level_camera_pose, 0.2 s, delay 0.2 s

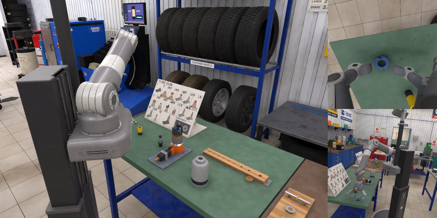R -321 721 1357, 0 100 0, 85 0 53, 47, tips 0 -36 158, 30 125 157, 0 34 160, -30 122 159. Base. Camera 752, -1 40 91, 100 2 0
R420680589500600500585500553047t500500500i500500500m500500500r500500500 B500500500

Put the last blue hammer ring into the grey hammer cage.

R420684589500600500585500553047r500503497
